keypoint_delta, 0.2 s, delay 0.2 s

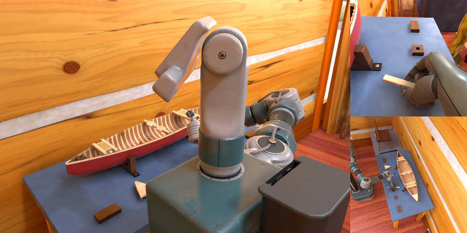R 117 617 1071, -22 83 51, 92 0 39, 1, tips 15 35 124, 16 59 125, 7 44 71, -10 40 62, -21 39 56. Base. Camera 650, -1 40 92, 100 3 0

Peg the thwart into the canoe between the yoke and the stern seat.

R488424488499499499489499497t501512496i502487496m500500496r500500496l500500497 B500500500
